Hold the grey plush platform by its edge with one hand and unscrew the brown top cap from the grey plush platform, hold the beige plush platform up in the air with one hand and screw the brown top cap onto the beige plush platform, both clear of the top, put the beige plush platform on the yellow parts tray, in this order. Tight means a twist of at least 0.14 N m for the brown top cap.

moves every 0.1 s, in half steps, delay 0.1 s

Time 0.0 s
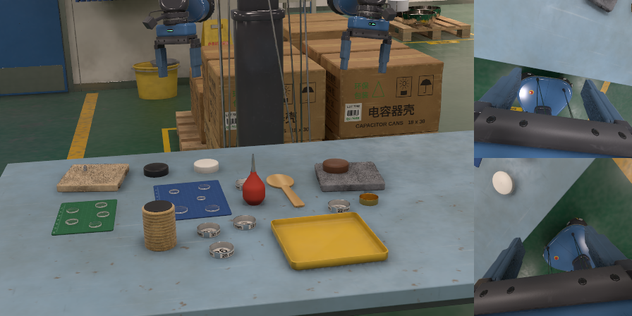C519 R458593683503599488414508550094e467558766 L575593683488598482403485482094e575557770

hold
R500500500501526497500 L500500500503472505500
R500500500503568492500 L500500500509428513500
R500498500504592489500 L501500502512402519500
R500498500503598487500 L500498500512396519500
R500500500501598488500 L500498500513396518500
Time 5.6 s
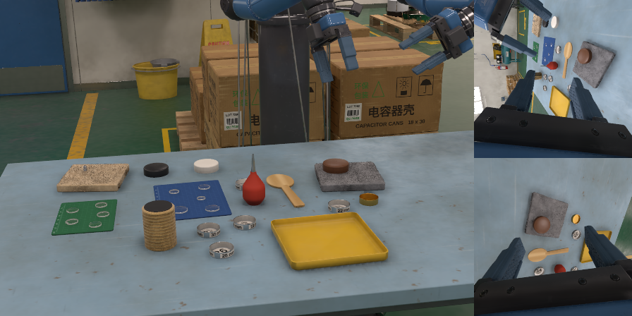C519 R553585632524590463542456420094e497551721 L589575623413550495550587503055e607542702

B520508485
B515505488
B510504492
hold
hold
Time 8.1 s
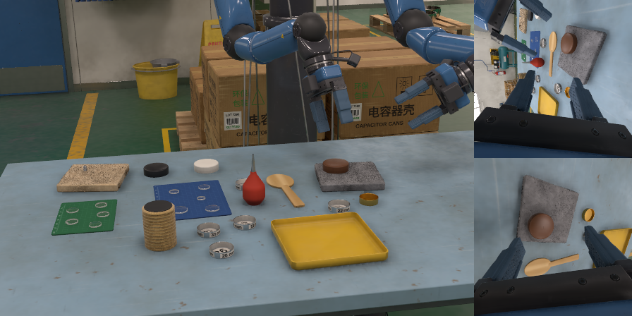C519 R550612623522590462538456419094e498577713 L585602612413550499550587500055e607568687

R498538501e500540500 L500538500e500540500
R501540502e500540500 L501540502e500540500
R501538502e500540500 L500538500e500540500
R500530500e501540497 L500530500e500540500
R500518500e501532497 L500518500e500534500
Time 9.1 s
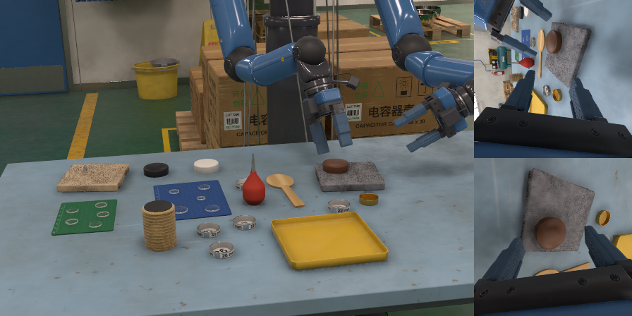C519 R550625623522590462538456419094e498593713 L585615612413550499550587500055e607583687

R499502498506500504486 L494496505
R500506496515500508500 L487490511500502500500
R501508493522500513500 L486490512
R501508493529502517500 L487492509
R501508493531502518500 L492496506
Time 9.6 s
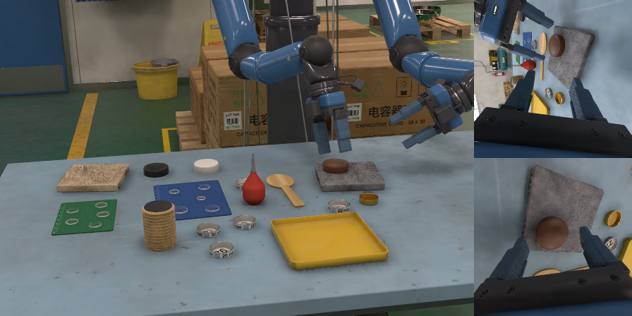C519 R550627622515595474541470414080e502589707 L583614614413550500550587500055e606584689

R500508491531502518500
R499514494528502515500
R500522496524500512500
R499532498
R499534498504500503500
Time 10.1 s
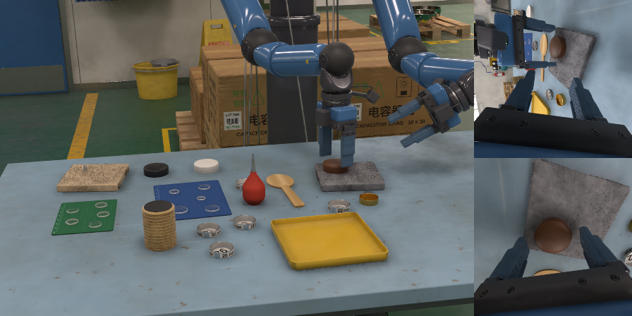C519 R550632620500600500542500409080e510577691 L582613615413550500550587500055e605585690

R498522501
R500504500
hold
hold
R501500502499500498460
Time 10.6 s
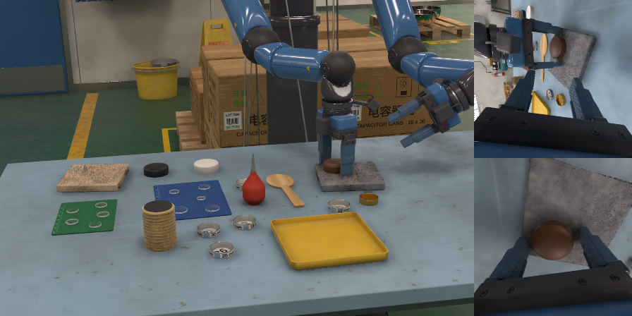C519 R550636620500600500542500409080e511576690 L582613615413550500550587500055e605585690

R501500502499500498460
R498500501500500500460
hold
R500500500
R500500500500500500460
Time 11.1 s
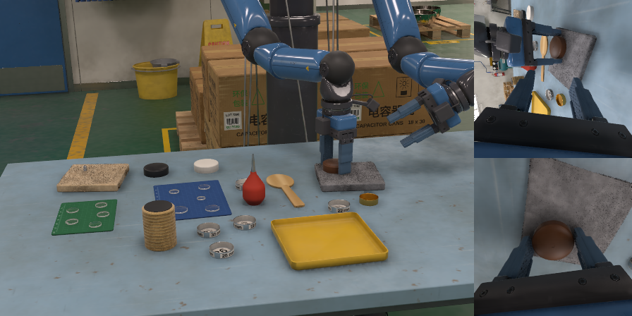C519 R550636620500600500542500409059e511576690 L582613615413550500550587500055e605585690

R500500500500500500490
R500500500500500500490
R500500500500500500490
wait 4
R500496500499500494500
R497492499499500485500
R494490501501500475500
R491488500500500469500 L496500500
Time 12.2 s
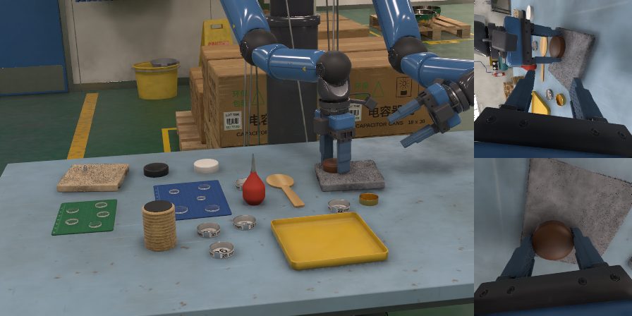C519 R550635620503600500542499409059e509578691 L582613615413550500550587500055e605585690

R491486500499500467500 L480510501
R491488500498500465500 L462520501
R489488501500500464500 L452528502
R489490501501500466500 L446530500
R491492500498500474500 L445532501500500500500
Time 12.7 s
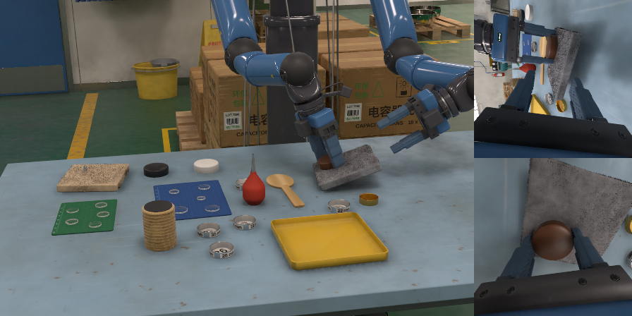C519 R547632620536593500539485409059e498584695 L575617615413550500550587500055e602586691

R493494499500500482500 L445530501
R496494500500500491500 L453526501
L465522502
R501498502499500498500 L480512501
hold
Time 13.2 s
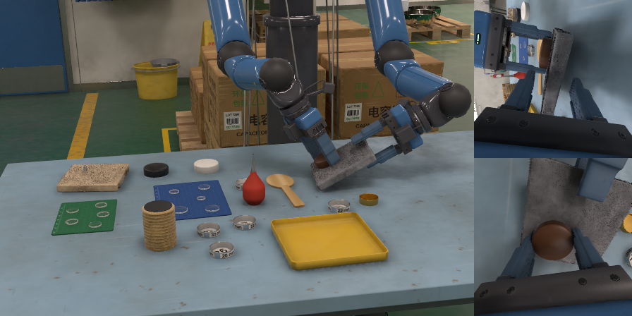C519 R545631620549587500537479409059e494586697 L561625615413550500550587500055e597588693

hold
L501498502
hold
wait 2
R501496502
L499498503
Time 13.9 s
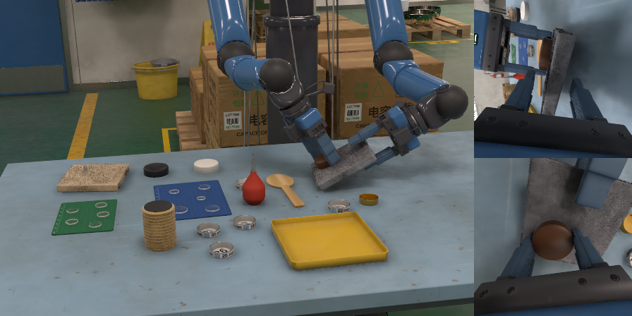C519 R546631620550587500537479409059e494586697 L560626615413550500550587500055e597588693

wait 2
L500498500
L500498500500500500460
L500498500500500500460
L500500500500500500460
hold
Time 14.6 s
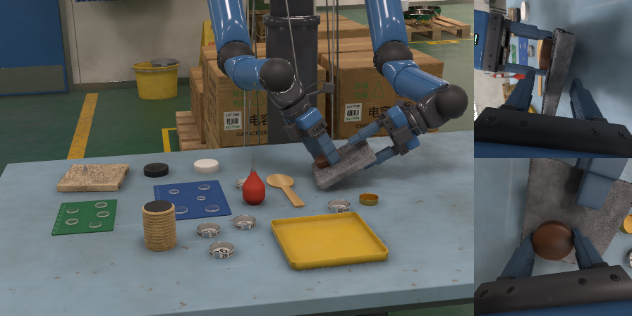C519 R546631620550587500537479409059e494586697 L560626615413550500550587500053e597588693

L501498502500500500460
L501498502500500500469
hold
hold
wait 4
R500498500478462500500
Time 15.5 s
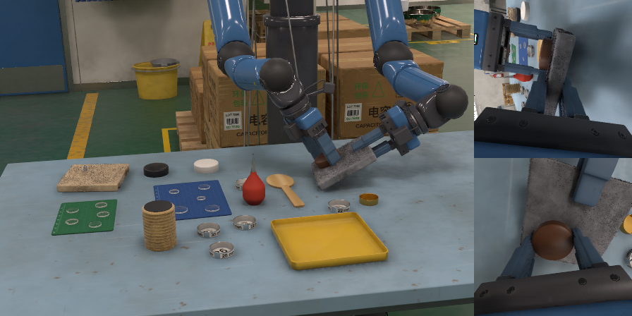C519 R546631620550587500537479409059e494586697 L560626615413550500550587500023e597588693

R500498500455424500500
R498498501446410500500 L500498500500502500500
R498496501446410500500
R498496501448410499500
R500498500448410499500 L501500502
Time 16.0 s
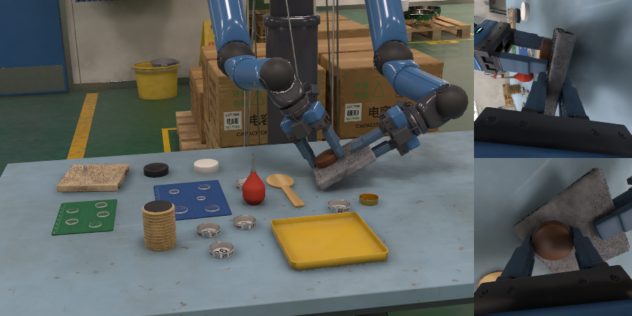C519 R546631620550587500583452470059e494586697 L560626615413550501550587500023e597588693

R500498500448410499500
R498496501448410499500
R498496501448410499500
R498498501448410499500
R498498501448410499500
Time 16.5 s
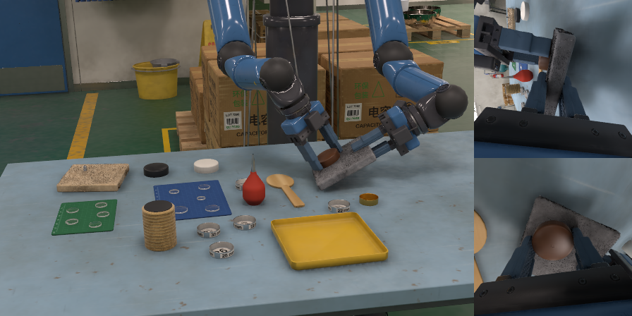C519 R546631620550587500572459557059e494586697 L560626615413550500550587500023e597588693

R498498501448410499500
R498496501448410499500
R498496501448410499500
R499498498448410499500
R499498498448410499500
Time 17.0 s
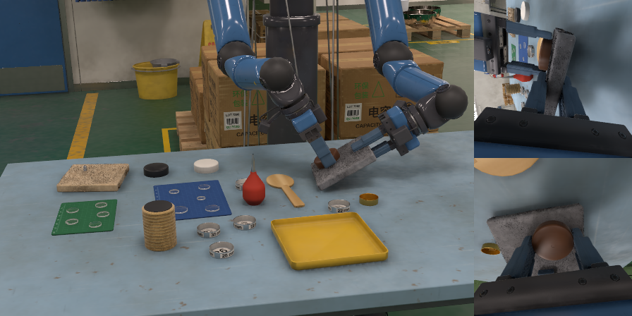C519 R546631620550587500488507599059e494586697 L560626615413550500550587500023e597588693

R498496501448412499500 L501498502
R498496501448412499500
R498498501446410500500
R497498499446410500500
R499498498448410499500
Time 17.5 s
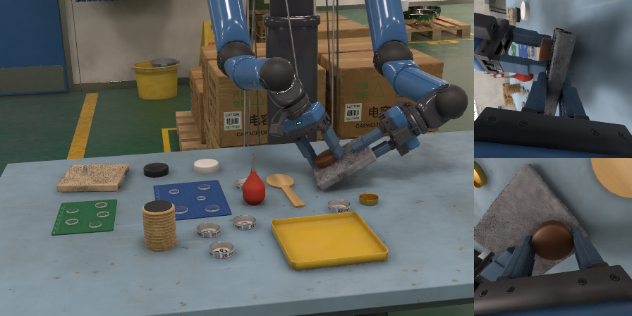C519 R546631620550587500422545542059e494586697 L560626615413550500550587500023e597588693

R500496500451416500500
R500496500469448500500
hold
hold
hold
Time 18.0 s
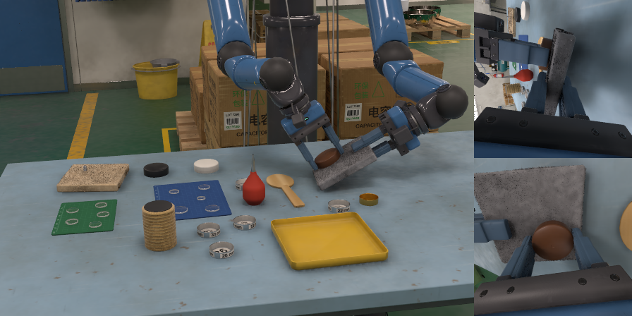C519 R546630620550587500414549487059e494586697 L560626615413550500550587500023e597588693

R498498501500500500510
hold
hold
R500498500
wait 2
R500500500513522500500
R500500500535560498500
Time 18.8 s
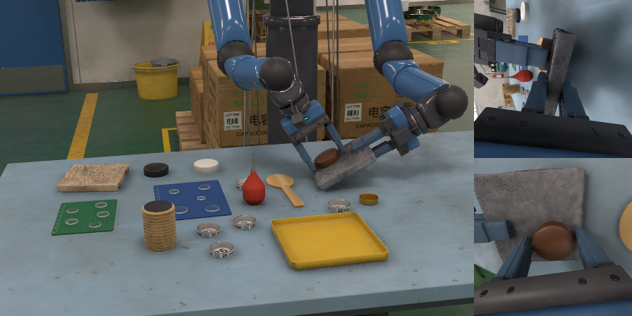C519 R546630620550587500414549487069e494586697 L560626615413550501550587500023e597588693

R501500502548586498500
R499500503554594500500
R499498503554594500500
R500498500554594500500
R500500500555594499500
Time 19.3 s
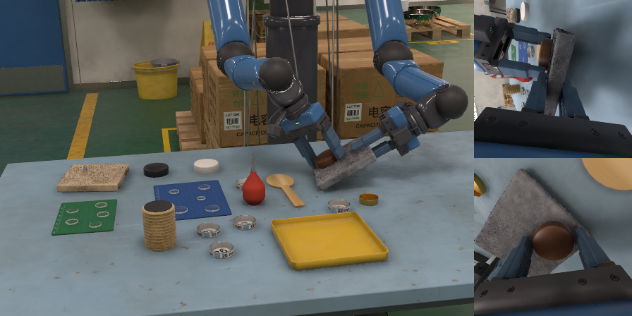C519 R545630620550587499437537568069e494586697 L560626615413550501550587500023e597588693

R500500500555594499500
R500500500554594500500
R501498502554594500500
R501498502555594499500
R501500502555592499500
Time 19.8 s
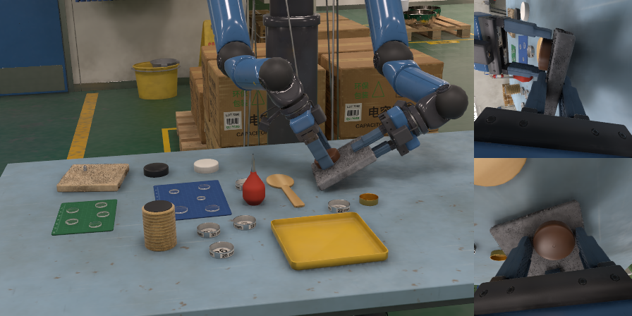C519 R546630620550587499520490597069e494586697 L560626615413550501550587500023e597588693

R500500500554592500500
R500498500554594500500
R500498500554594500500
R498500501555594499500
R498500501555594499500
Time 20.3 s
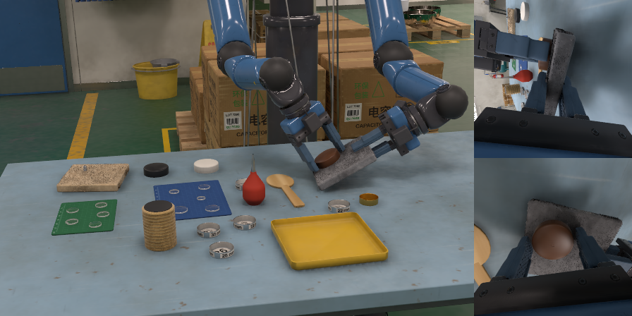C519 R546630620550587500580454540069e494586697 L560626615413550501550587500023e597588693

R500498500554594500500
R501498502554594500500
R501500502554594500500
R500500500554594500500
R500498500554594500500
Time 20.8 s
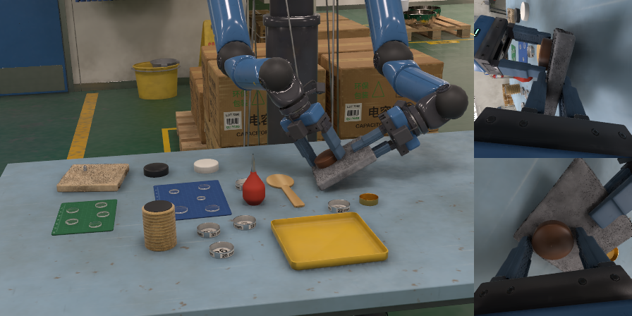C519 R546630620550587500564463432069e494586697 L560626615413550501550587500023e597588693

R500498500553594498500
R500500500553594498500
R499500503555594499500
R499498503555594499500
R500498500554594500500
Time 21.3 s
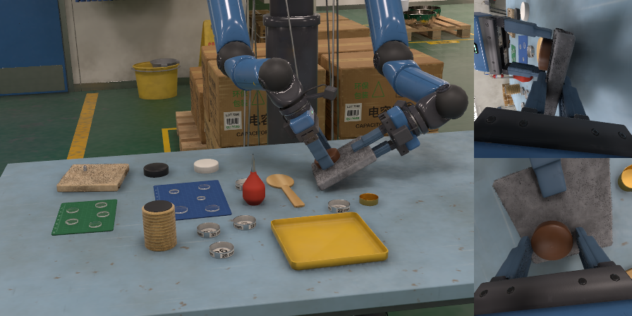C519 R546630620550586500481511402069e494586697 L560626615413550501550587500023e597588693

R500500500554594500500
R500500500542572499500
R501500502520534499500
hold
hold
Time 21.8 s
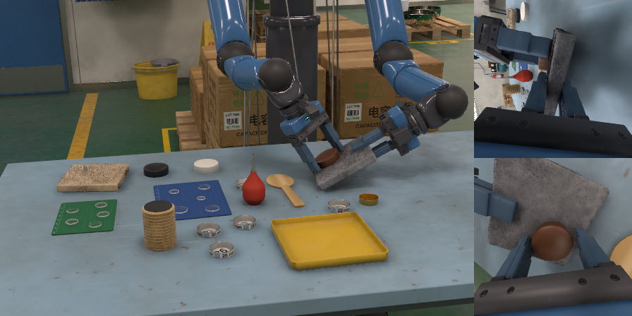C519 R546630620551586500426543448069e494586697 L560626615413550501550587500023e597588693

R500498500500498500460
R500498500500500500460
R498498501500500500460
hold
R500500500500500500460
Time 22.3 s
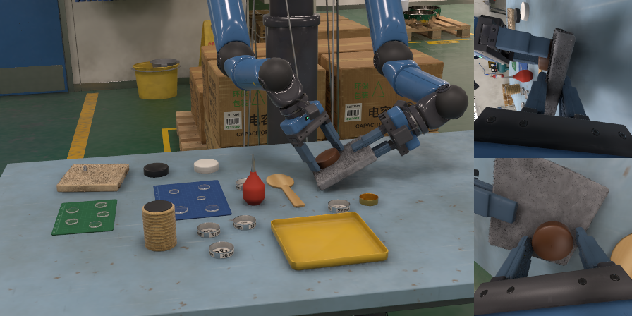C519 R546630620550586500426543448067e494586697 L560626615413550501550587500023e597588693

R500500500498500501490
R500500500487478500490
R500500500465440502490
R500500500449414501500
R500500500445408501500
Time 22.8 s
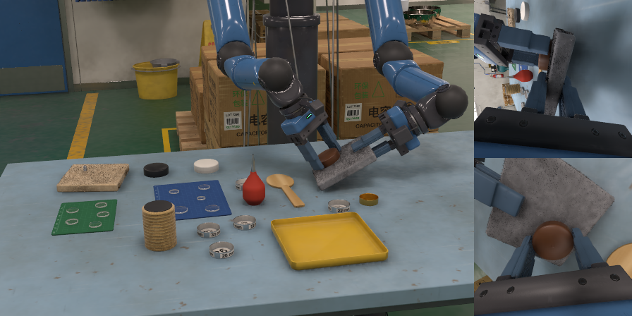C519 R546630620551586500434538435059e494586697 L560626615413550500550587500023e597588693

R500500500445408501500
R500500500445406501500
R500500500445406501500
R500500500445408501500
R499500498445406501500
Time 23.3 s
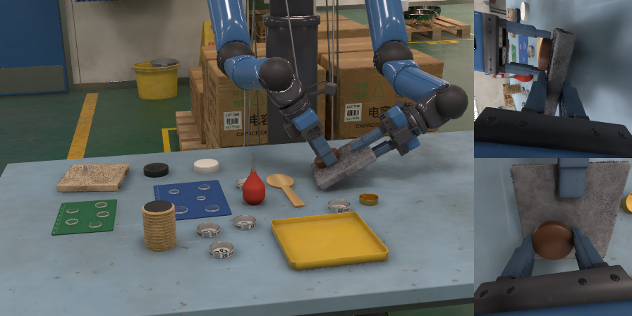C519 R546630621550587500523487404059e494586697 L560626615413550501550587500023e597588693

R499500498444406499500
R499500498444408499500
R500500500444408499500
R500500500444406499500
R500500500445406498500
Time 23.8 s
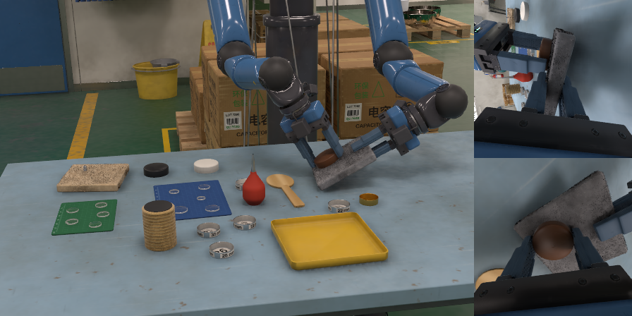C519 R545630621550587500584452475059e494586697 L560626615414550500550586500023e597588693

R500500500445408498500
R500500500445406498500
R500500500445406498500
R500498500446406500500
R500498500446406500500
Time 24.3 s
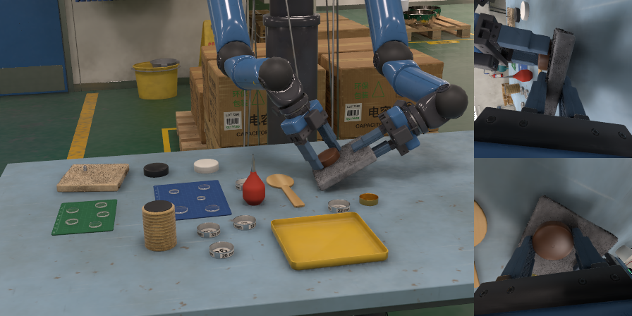C519 R545630620550587500561465571059e494586697 L560626615414550500550586500023e597588693

R500498500445406501500
R500498500445406501500
R500498500446406500500
R500498500446406500500
R500500500445406501500
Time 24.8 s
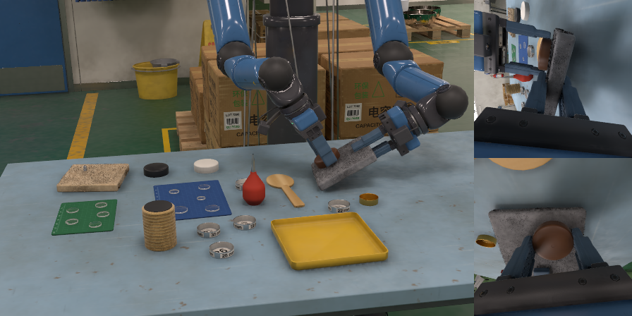C519 R545630620550586500477513596059e494586697 L560626615413550500550587500023e597588693

R500498500445406501500
R500500500445406501500
R500500500445406501500
R500500500445406501500
R500500500458428501500
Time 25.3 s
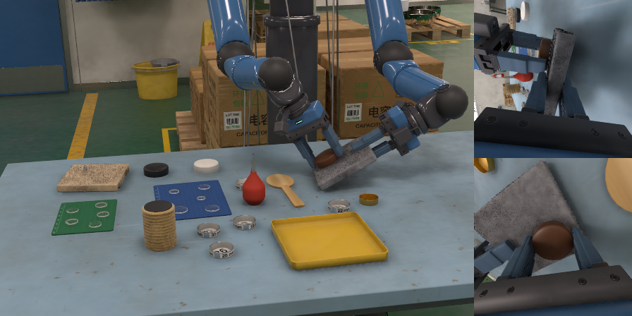C519 R545630620550586500416549525059e494586697 L560626615413550500550587500023e597588693

R500500500480466501500
hold
hold
R500500500500502500510
hold
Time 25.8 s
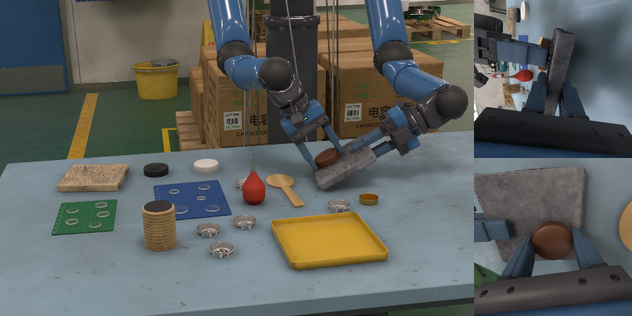C519 R545630620550586500414550487059e494586697 L560626615413550500550587500023e597588693

R500500500498500501500
hold
R501498502504506500500
R499498503524540499500
R498498501542576499500
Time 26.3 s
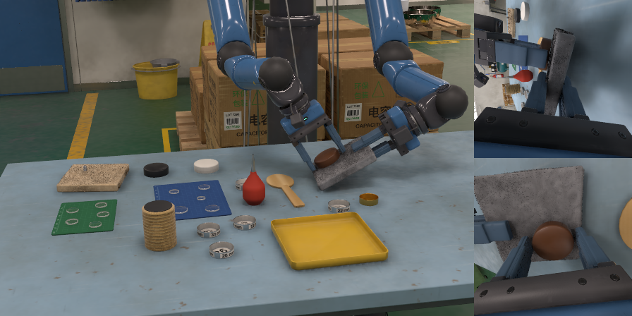C519 R545630620550587500414550494069e494586697 L560626615413550501550587500023e597588693

R500500500552592501500
R500500500555594499500
R501500502555594499500
R500498500554594500500
R500498500554594500500
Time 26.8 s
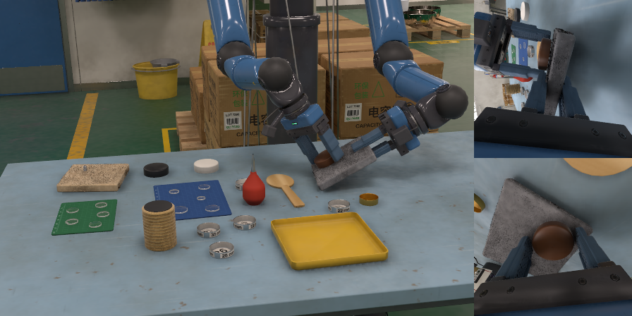C519 R545630620550586500450529582069e494586697 L560626615413550501550587500023e597588693

R501500502555594499500
R501500502555594499500
R500498500554594500500
R500498500554592500500
R498500501555594499500
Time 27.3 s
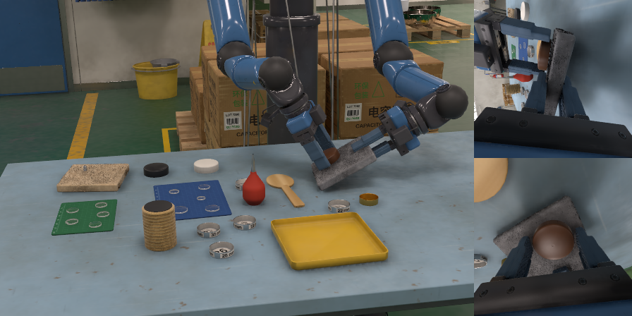C519 R545630620550587499528484595069e494586697 L560626615413550501550587500023e597588693

R498500501554594500500
R501498502554594500500
R501498502555594499500
R500500500553594498500
R500500500553594498500
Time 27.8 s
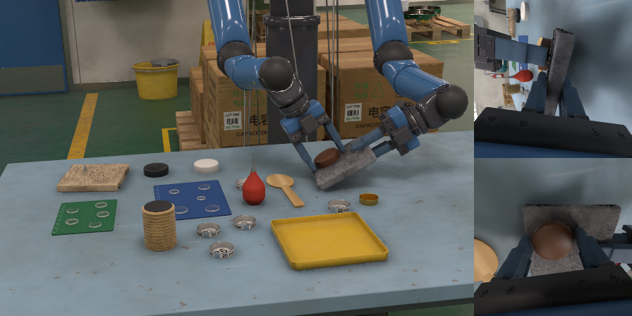C519 R545630620550587500585451519069e494586697 L560626615413550501550587500023e597588693

R501500502555594499500
R498498501555594499500
R500498500554594500500
R500500500554594500500
R501500502555594497500
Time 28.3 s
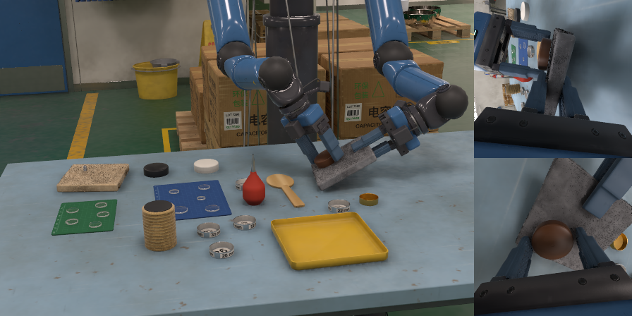C519 R545630620550587499550471418069e494586697 L560626615413550501550587500023e597588693

R500498500555594497500
R500498500554594500500
R500498500554594500500
R501500502554594500500
R499500503555594499500
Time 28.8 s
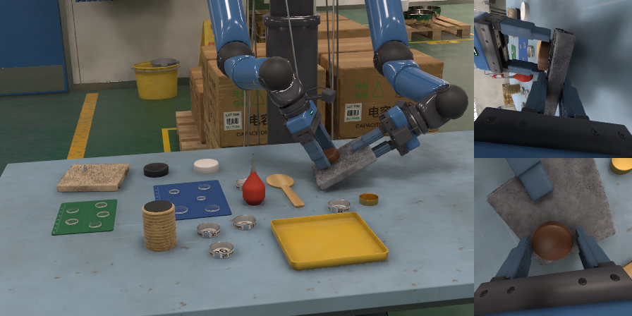C519 R545630620550587499464520409069e494586697 L560626615413550501550587500023e597588693

R498500501551588499500
R500498500530554498500
hold
hold
R500500500500500500460
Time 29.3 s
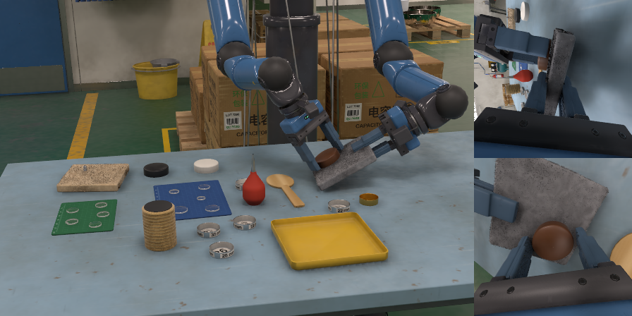C519 R545630620551586499426543448069e494586697 L560626615413550501550587500023e597588693

R500500500501500502460
R498500501500500500460
hold
R501498502500500500460
R500498500498500501490
R500498500496492500490
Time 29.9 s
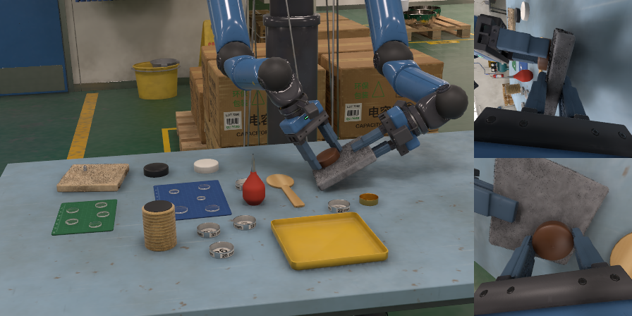C519 R545630620551586499426543448059e494586697 L560626615413550501550587500023e597588693

R500500500476460501490
R500500500456424502500
R500498500447410502500
R500498500445408501500
R500500500445406501500
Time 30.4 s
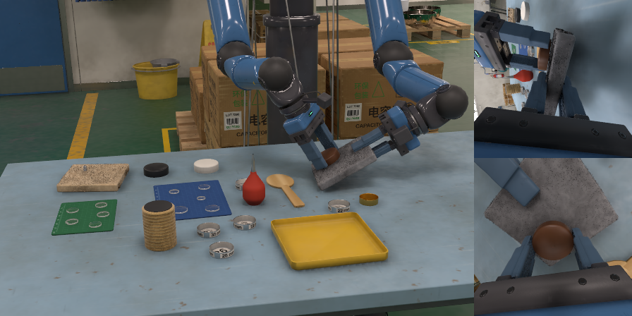C519 R545630620550586500461522411059e494586697 L560626615413550500550587500023e597588693

R500500500445406501500
R500500500445406501500
R500500500445406501500
R500500500445408501500
R500498500445408501500
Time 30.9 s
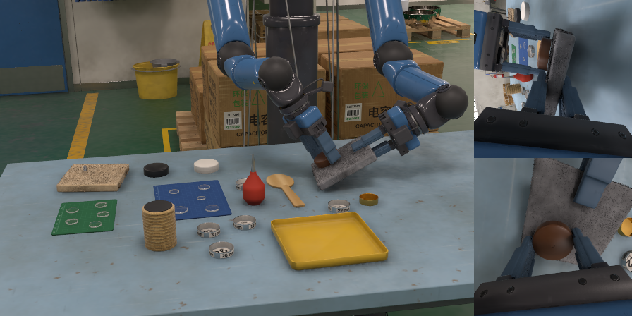C519 R545630620550586500540477411059e494586697 L560626615413550500550587500023e597588693

R500498500444406499500
R500498500444406499500
R500498500444406499500
R500498500444406499500
R500498500445406501500
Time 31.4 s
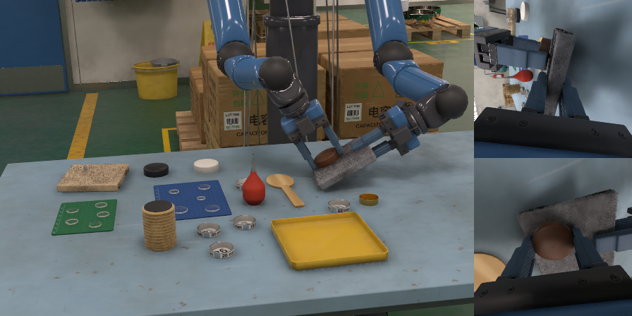C519 R545630620550587500587450506059e494586697 L560626615413550500550587500023e597588693

R500498500445406501500
R500498500446406500500
R500498500446406500500
R500498500445406501500
R500498500445406501500
